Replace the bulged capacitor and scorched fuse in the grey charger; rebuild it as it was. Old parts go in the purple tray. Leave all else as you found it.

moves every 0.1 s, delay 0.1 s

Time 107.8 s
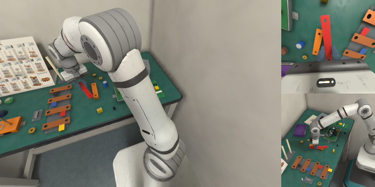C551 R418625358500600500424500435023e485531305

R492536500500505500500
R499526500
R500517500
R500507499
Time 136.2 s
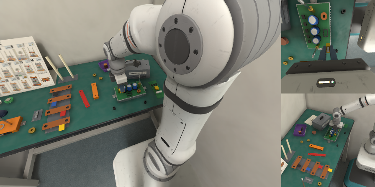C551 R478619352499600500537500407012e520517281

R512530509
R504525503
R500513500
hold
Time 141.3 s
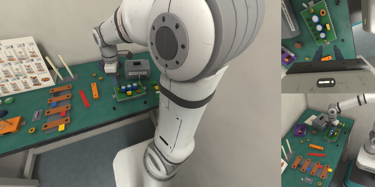C551 R466609357500600501501501400038e518518284

R448513501499526501500
R449516501500526501500
R450519501500526501500
R451521501500525501500
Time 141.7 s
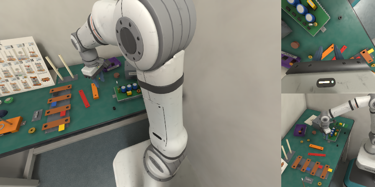C551 R444614357500600500463500407038e506521294

R452521501500525501500
R452521501500525501500
R454524501500524501500
R458529501500522501500
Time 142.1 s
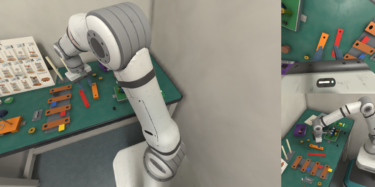C551 R424623358500600500431500427038e491527302

R468531500500517500500
R482529500500509500500
R494521500500504501500
R499510500
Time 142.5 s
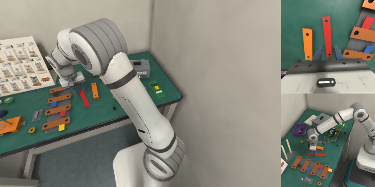C551 R412636358501600500418501443038e479535308

hold
hold
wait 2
R501505500
R501509499
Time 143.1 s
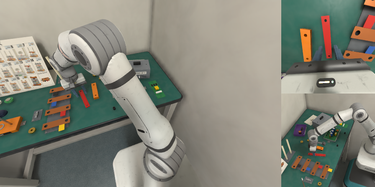C551 R412637358500600500418500443038e478536309

R500511499
R500510499
hold
R500502500
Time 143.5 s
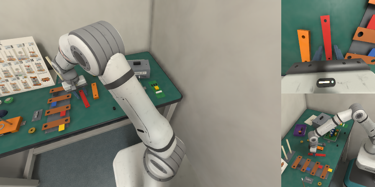C551 R412641357500600500418500443038e477537309

hold
R500500500500500500462
hold
hold
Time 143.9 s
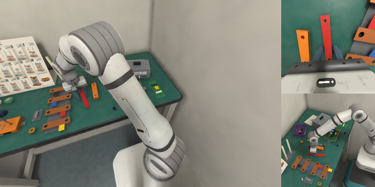C551 R412642358500600500418500443031e477537310

hold
hold
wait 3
R500491500
R501480500
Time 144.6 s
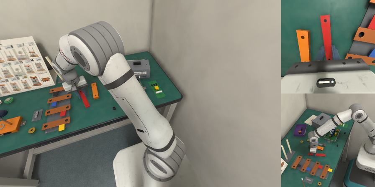C551 R412642357500600500418500443023e477537310

R506466501500497500500
R513457501500493500500
R526458503500486500500
R537464504500480499500
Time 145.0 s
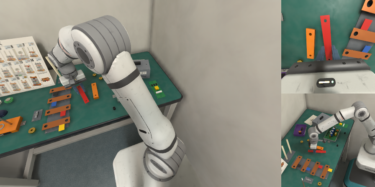C551 R415629358500600500420500439023e482532306

R544470505500476499500
R546473505500474499500
R548476505500474499500
R549479505500473499500
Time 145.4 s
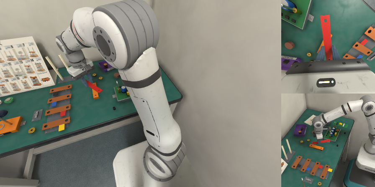C551 R432615360500600500445500416023e496525300

R550482505500472500500
R551484505500472500500
R552487505500471499500
R552491506500471499500
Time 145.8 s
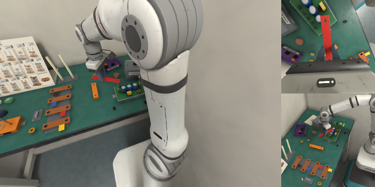C551 R454607362499600500483500401023e509520293

R552495506500471499500
R550499505501472499500
R534509503501481499500
R517518502500490499500
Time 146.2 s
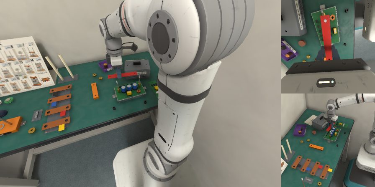C551 R476605364499600500525500403023e518518286

R505516502
hold
hold
hold
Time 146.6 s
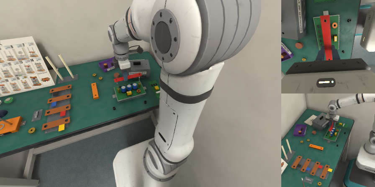C551 R480610364500600500534500406023e518518287

R499503501
R500506501
R500506501
R500507500
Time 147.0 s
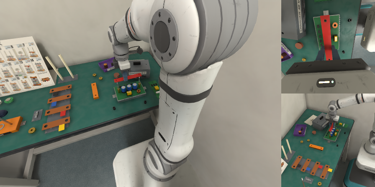C551 R480611365500600500534500406023e518518288

R500516500
R500525500
R500519500
hold
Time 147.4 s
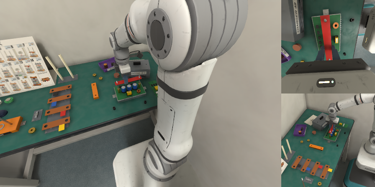C551 R480618365500600500534500406023e517519290

hold
hold
R500510500
R500519500
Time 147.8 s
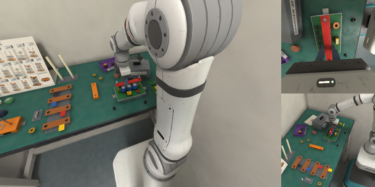C551 R480620365500600500534500406023e516519291

R500520500
R500514500
R500507500
hold
